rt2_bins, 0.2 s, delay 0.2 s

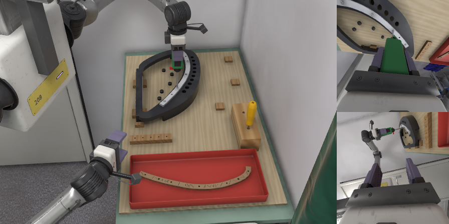R 344 -68 243, 5 99 -14, -1 -14 -99, 60. L 365 422 243, -1 -1 -100, 38 -93 0, 42. Base. Camera 738 -718 1084, -25 68 -69, 95 33 -2

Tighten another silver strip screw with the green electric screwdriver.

0 128 128 128 128 128 128 93 128 128 128 128 128 128 169 128 128 128
